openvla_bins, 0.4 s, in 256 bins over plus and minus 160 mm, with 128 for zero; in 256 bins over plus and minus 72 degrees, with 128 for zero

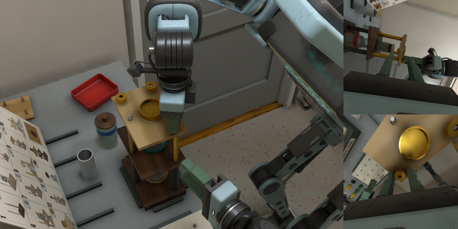R 6 15 1008, 1 66 75, 11 -75 65, 32. L 33 120 957, -64 -57 51, -1 -66 -75, 36. Camera 1066, -1 -66 -75

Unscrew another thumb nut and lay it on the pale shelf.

128 128 127 129 162 167 50 128 128 128 128 128 128 83
